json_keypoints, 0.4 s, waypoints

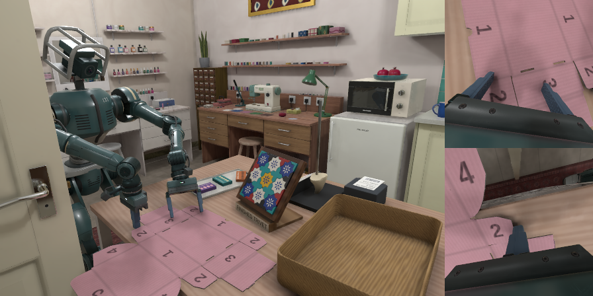R 588 -162 20, -1 0 -100, -99 14 1, 0. L 667 3 18, 46 -30 -84, -54 -84 0, 100. Base. Camera 1399 -669 557, -60 74 -29, 78 62 -4
{"right": {"points": [589.0, -161.5, 140.2, 597.8, -163.3, 20.1, 578.0, -160.5, 20.3]}, "left": {"points": [611.9, 39.2, 118.5, 634.5, -47.1, 18.3, 699.7, 53.7, 18.1]}, "base": [0.0, 0.0, 0.000]}

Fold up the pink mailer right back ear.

{"right": {"points": [598.7, -161.9, 163.8, 607.9, -164.0, 43.7, 587.6, -161.3, 43.9]}, "left": {"points": [611.6, 39.9, 109.8, 631.6, -46.1, 8.7, 697.7, 54.1, 7.9]}, "base": [-0.1, 0.3, 0.000]}
